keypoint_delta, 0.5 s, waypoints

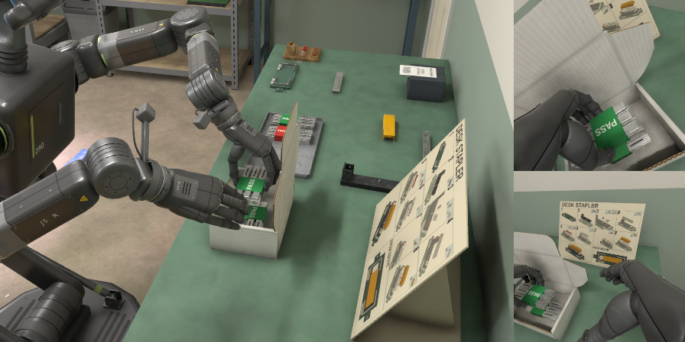R -75 616 828, 14 77 62, 98 0 -22, 96, tips 15 -12 123, 21 106 124, 4 106 125, -13 107 122, -28 104 102. L -4 727 1045, -3 100 -10, -98 0 22, 50, tips 15 -14 124, 21 -80 125, 4 -80 125, -12 -80 122, -27 -77 109. Base. Camera 845, 1 56 83, 100 -1 0

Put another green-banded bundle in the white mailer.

R500500501500500499500500499t500500500i500500500r500500500l500500500 L499530501516500493488500503t499473494i499515498m500510498r500504500l500501500 B500500500
